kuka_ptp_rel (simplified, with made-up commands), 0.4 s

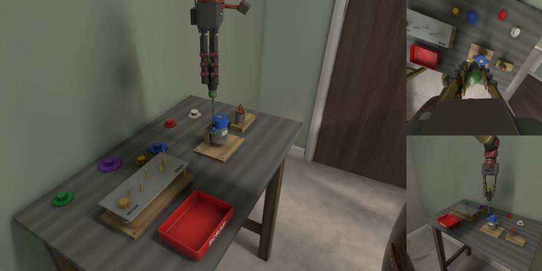R joints 26 26 24 71 1 58 -33, 641 -293 263, 0 1 -100, 12 -99 -1, 32. Torso joints 260. Camera 440 419 550, 26 -80 -55, -96 -29 -3

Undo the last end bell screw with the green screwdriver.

PTP_REL {A1 0.09, A2 -0.50, A3 0.15, A4 0.49, A5 0.47, A6 -0.16, A7 -47.90}
GRIP(0.0)
